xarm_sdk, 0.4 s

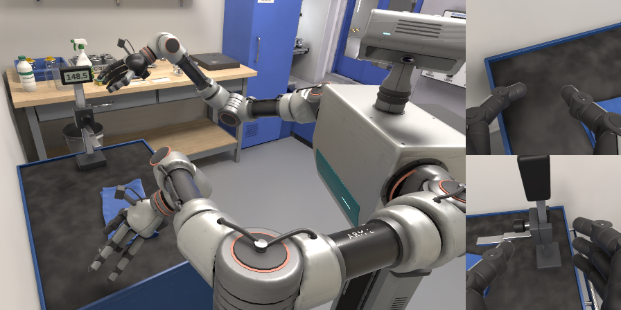R 755 -471 1252, 77 35 -53, 41 -91 0, 64, tips 0 -42 145, 23 39 147, 0 40 147, -23 40 147. L 683 66 1074, 80 2 -60, 2 -100 0, 37, tips 0 28 145, 23 -103 129, 0 -26 146, -23 -103 129. Base. Camera 510 616 1624, -15 -85 -51, -99 14 7
right.set_servo_cartesian([754.7, -470.9, 1252.3, -179.5, -58.1, 24.0])
right.set_gripper_position(430)
right.move_thumb(0.0, -41.8, 145.0)
right.move_index(23.0, 39.5, 146.6)
right.move_middle(0.0, 39.7, 146.8)
right.move_ring(-23.0, 39.7, 146.7)
left.set_servo_cartesian([682.6, 65.8, 1074.3, 179.6, -53.5, 1.6])
left.set_gripper_position(250)
left.move_thumb(0.0, 28.4, 145.1)
left.move_index(23.0, -102.6, 129.3)
left.move_middle(0.0, -26.4, 146.3)
left.move_ring(-23.0, -102.7, 129.1)
base.move(0.0, 0.0, 0.0)

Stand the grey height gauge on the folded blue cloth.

right.set_servo_cartesian([794.0, -453.9, 1248.0, -180.4, -60.1, 26.3])
right.set_gripper_position(337)
right.move_thumb(0.0, -34.2, 145.1)
right.move_index(23.0, 31.5, 146.7)
right.move_middle(0.0, 31.8, 146.8)
right.move_ring(-23.0, 31.7, 146.8)
left.set_servo_cartesian([682.5, 65.8, 1074.4, 179.6, -53.5, 1.6])
left.move_thumb(0.0, 28.1, 145.0)
left.move_index(23.0, -102.5, 129.4)
left.move_ring(-23.0, -102.8, 129.3)
base.move(-0.1, 0.0, 0.0)
